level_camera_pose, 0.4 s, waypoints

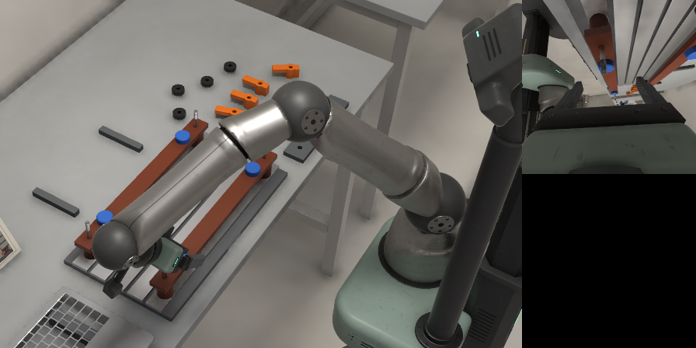R -93 1240 983, 35 72 59, -83 -5 55, 99. Base. Camera 1349, 4 73 68, 100 -5 0
R477810496535572559417495555099 B500500500

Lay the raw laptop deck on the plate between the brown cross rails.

R466808482523589539460473587110
